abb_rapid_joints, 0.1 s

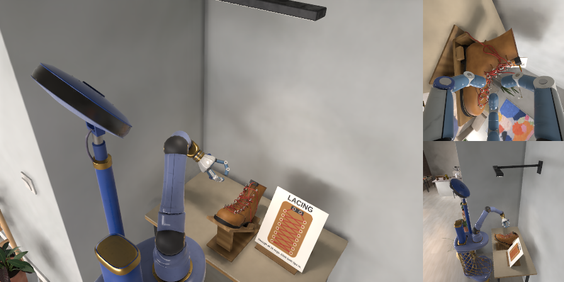R joints -35 35 1 94 128 -81 -38, 523 93 1073, 23 -79 -57, 0 -59 81, 30, tips 0 -23 132, 20 11 133, -20 12 133. Torso joints 581. Base. Camera -517 -618 2174, 65 50 -57, 62 -79 2
MoveAbsJ [-35.1,35.5,0.7,93.8,128.2,-81.4,-38.1], vmax, fine, tool0;
g_MoveTo 30.2;
Set_thumb [0.0,-23.1,132.5];
Set_index [20.1,11.4,132.6];
Set_middle [-20.0,11.6,132.5];
Set_torso [580.9];
Set_base [0.0,0.0,0.0];

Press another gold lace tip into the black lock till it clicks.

MoveAbsJ [-35.2,42.5,0.1,90.4,126.6,-81.2,-35.9], vmax, fine, tool0;
g_MoveTo 27.3;
Set_thumb [0.0,-17.1,131.5];
Set_index [18.1,10.4,130.6];
Set_middle [-18.0,10.6,130.5];
